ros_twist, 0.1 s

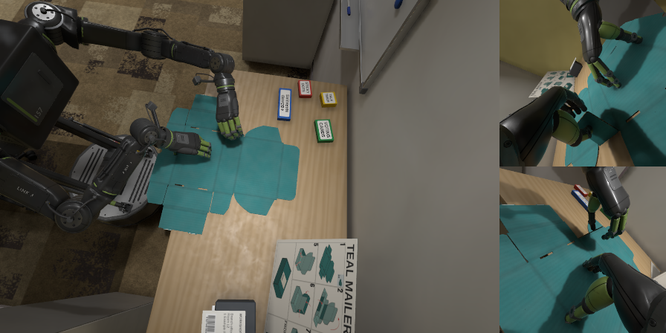R 533 10 817, -3 1 -100, 91 42 -2, 96, tips 15 -9 124, 21 103 125, 3 101 124, -12 103 122, -28 102 103. L 662 94 861, 42 -26 -87, -3 95 -30, 31, tips 16 -26 124, 21 -70 125, 4 -73 125, -12 -69 122, -27 -71 109. Base. Camera 792 -352 1689, -5 37 -93, 97 22 4

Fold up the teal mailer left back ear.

right_twist: {linear: {x: 0.001, y: -0.005, z: -0.001}, angular: {x: 0.00, y: 0.00, z: 0.00}}
right_gripper: {position: 0.096}
right_thumb: {thumb_x: 0.000, thumb_y: 0.000, thumb_z: 0.000}
right_index: {index_x: 0.000, index_y: 0.000, index_z: 0.000}
right_middle: {middle_x: 0.000, middle_y: 0.000, middle_z: 0.000}
right_ring: {ring_x: 0.000, ring_y: 0.000, ring_z: 0.000}
right_little: {little_x: 0.000, little_y: 0.000, little_z: 0.000}
left_twist: {linear: {x: 0.007, y: -0.065, z: -0.027}, angular: {x: 0.24, y: 0.24, z: 0.09}}
left_gripper: {position: 0.014}
left_thumb: {thumb_x: 0.000, thumb_y: 0.000, thumb_z: 0.000}
left_index: {index_x: 0.000, index_y: 0.000, index_z: 0.000}
left_middle: {middle_x: 0.000, middle_y: 0.000, middle_z: 0.000}
left_ring: {ring_x: 0.000, ring_y: 0.000, ring_z: 0.000}
left_little: {little_x: 0.000, little_y: 0.000, little_z: 0.000}
cmd_vel: {linear: {x: 0.000, y: 0.000}, angular: {z: 0.00}}
